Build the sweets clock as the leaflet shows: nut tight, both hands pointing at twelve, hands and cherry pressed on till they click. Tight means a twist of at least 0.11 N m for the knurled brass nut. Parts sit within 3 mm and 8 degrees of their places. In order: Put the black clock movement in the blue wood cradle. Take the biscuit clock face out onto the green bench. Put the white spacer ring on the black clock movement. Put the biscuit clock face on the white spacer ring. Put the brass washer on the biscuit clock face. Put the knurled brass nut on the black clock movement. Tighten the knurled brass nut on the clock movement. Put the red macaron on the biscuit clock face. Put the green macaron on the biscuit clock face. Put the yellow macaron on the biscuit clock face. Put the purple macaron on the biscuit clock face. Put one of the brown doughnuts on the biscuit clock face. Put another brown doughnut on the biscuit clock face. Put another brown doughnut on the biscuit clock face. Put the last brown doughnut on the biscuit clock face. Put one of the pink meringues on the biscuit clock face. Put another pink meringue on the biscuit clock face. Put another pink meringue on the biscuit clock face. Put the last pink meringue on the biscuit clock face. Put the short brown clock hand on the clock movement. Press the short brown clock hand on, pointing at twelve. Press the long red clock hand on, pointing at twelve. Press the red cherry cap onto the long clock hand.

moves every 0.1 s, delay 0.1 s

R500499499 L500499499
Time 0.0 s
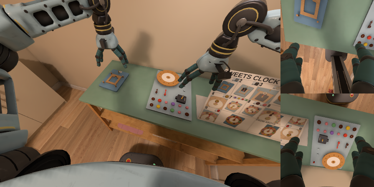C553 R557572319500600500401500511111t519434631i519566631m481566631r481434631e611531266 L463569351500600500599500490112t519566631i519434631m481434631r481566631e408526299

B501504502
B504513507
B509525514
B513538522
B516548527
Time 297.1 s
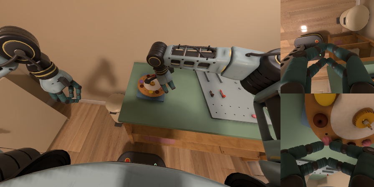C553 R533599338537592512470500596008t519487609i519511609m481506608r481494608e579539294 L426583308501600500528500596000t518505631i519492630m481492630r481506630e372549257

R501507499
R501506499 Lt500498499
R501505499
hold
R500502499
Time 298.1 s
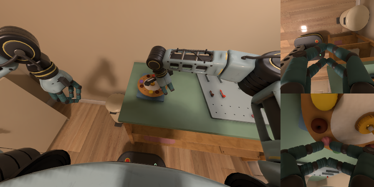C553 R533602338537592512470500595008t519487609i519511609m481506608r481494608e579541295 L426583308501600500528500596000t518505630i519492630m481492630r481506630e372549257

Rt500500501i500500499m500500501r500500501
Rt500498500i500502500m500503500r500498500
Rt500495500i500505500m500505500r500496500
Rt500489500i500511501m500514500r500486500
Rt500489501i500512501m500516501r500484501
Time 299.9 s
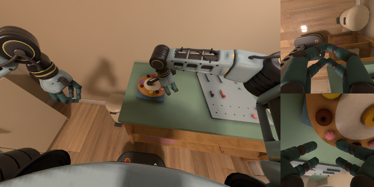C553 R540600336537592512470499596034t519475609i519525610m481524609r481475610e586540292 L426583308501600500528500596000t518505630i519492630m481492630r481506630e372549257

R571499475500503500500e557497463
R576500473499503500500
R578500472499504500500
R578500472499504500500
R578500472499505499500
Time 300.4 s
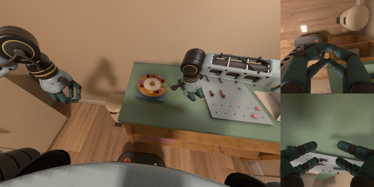C553 R570600326537592511474499597034t519475609i519525610m481524609r481475610e609540273 L426583308501600500528500596000t518505630i519492630m481492630r481506630e372549257

R578500472499505499500
R578500472499505499500
R578500472499504499500
R578500472499504499500
R578500472500504499500
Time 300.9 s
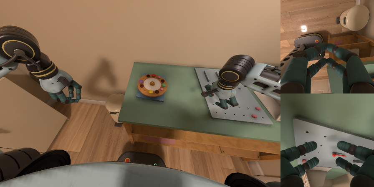C553 R601600315537593508480500598034t519475609i519525610m481524609r481475610e623547247 L426583308501600500528500596000t518505630i519492630m481492630r481506630e372549257

R578500472500504499500
R578500472500504499500
R578500473499504499500
R573502474499504498500
R564506477e497511471
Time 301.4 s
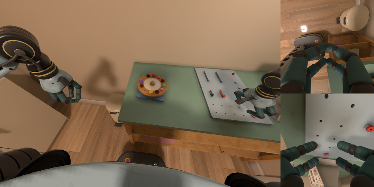C553 R632600305537593506485500599034t519475609i519525610m481524609r481475610e625552226 L426583308501600500528500596000t518505630i519492630m481492630r481506630e372549258

R548510482e497509480
R530514489500501499500e498507489
R515512494
R506508497
hold
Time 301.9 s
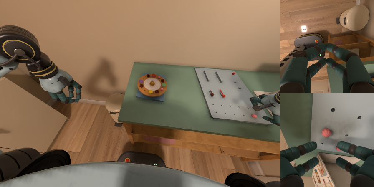C553 R645605300538592505487500599034t519475609i519525610m481524609r481475610e624555221 L426583308501600500528500596000t518505630i519492630m481492630r481506630e372549258

hold
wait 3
R498500500
hold
R498499500
hold
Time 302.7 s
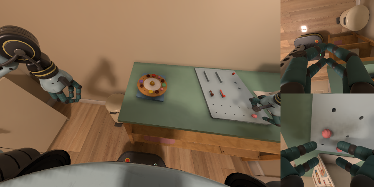C553 R645605300538592505487500599034t519475609i519525610m481524609r481475610e624555221 L426583308501600500528500596000t518505630i519492630m481492630r481506630e372549258

hold
hold
R498504498t500503500i500496499m500497500r500503499
R497508498t500503499i500497498m500496498
R497511498t500503500i500497500m500497500r500503500
R498510498t500503499i500496498m500496498r500504498
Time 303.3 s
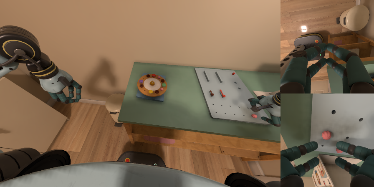C553 R645606300538592505487500599029t519477609i519523609m481523609r481477609e624555221 L426583308501600500528500596000t518505630i519492630m481492630r481506630e372549258

R499508498t500500501i500499500m500500501r500501500
R500506499501500500500
Rt500499500i500501501 Lt500499499
hold
hold
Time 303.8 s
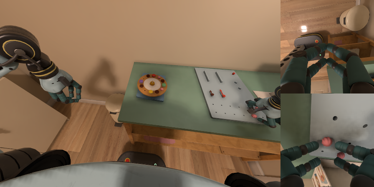C553 R644610300538592505487500599026t519478609i519521609m481521609r481479609e624555221 L426583308501600500528500596000t518505630i519492630m481492630r481506630e372549258

hold
Rt500505500i500495500m500495500r500505500
Lt500498500
Rt500505500i500495500m500495500r500505500
Rt500505500i500495500m500495500r500505500
Rt500505500i500495500m500495500r500505500 Lt500498499
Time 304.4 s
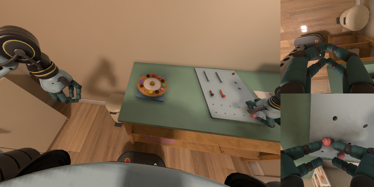C553 R644610300538592505487500599015t519484609i519516609m481516609r481484609e624555221 L426583308501600500528500596000t518505631i519492630m481492630r481506630e372549258

Rt500505500i500495500m500495500r500505500
Rt500505500i500495500m500495500r500505500
Rt500499500i500501500m500495500r500505500
Rm500495500r500505500
Ri500501499m500495500r500505500
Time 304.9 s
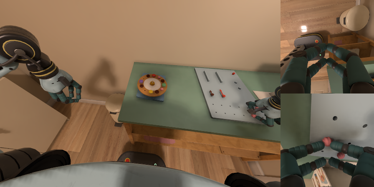C553 R644610300538592505487500599010t519487609i519514610m481508609r481492609e624555221 L426583308501600500528500596000t518505630i519492630m481492630r481506630e372549258

Rt500501500i500498499m500500499r500500499
Rt500503498i500495497m500498497r500502497
hold
R500499499t500503499m500497498
R500497499t500503499i500496498r500502499
R500496499i500495498r500503499
R499491499t500503498m500497498
